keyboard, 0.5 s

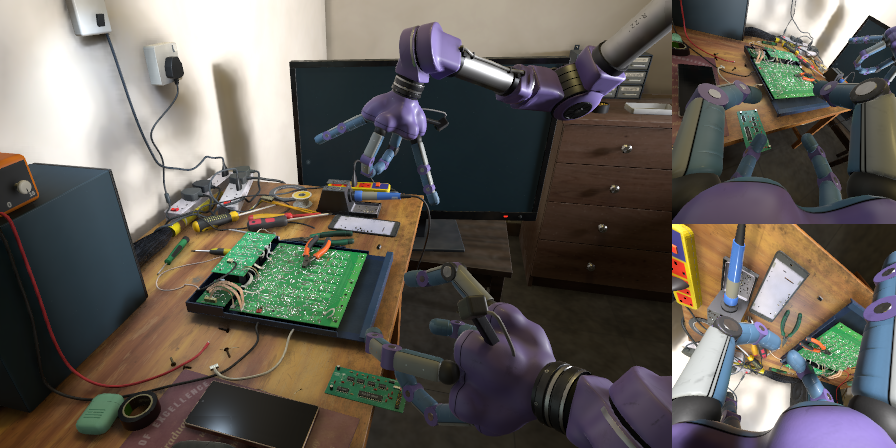R 68 359 883, -35 94 1, -46 -16 -87, 18, tips 0 -20 162, 143 0 160, 0 17 162, -145 0 158. L 85 389 423, -58 28 76, 11 -90 42, 102, tips 0 67 179, 55 0 179, 0 -54 179, -55 0 179. Camera 506, -1 48 88, 100 3 0

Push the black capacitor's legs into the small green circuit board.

R> a1 f16 s18 i3 q16 j2 x1 thumb 0 -1 2 index 1 0 -1 middle 0 3 2 ring -2 0 -2 L> d12 f18 s13 k3 q3 j5 x43 thumb 0 -19 0 index -19 0 0 middle 0 18 0 ring 19 0 0
